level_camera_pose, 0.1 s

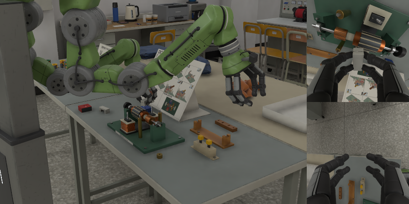R 285 367 1042, 43 90 -8, -78 32 -54, 41, tips 19 -29 147, 18 29 147, -18 29 147, -18 -29 147. L -38 537 1518, 28 94 21, -73 7 68, 17, tips 18 17 145, 18 -17 145, -18 -17 145, -18 17 145. Base. Camera 1488, -1 34 94, 100 2 0
R571592511543590492422532446041t500500500i500500500m500500500r500500500 L491634630528594521427507568017t500500500i500500500m500500500r500500500 B500500500

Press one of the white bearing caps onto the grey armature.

R571592511543590492422532446042t500501500 L495635617525595518436502577003t500476488i500533482m500532483r500467482
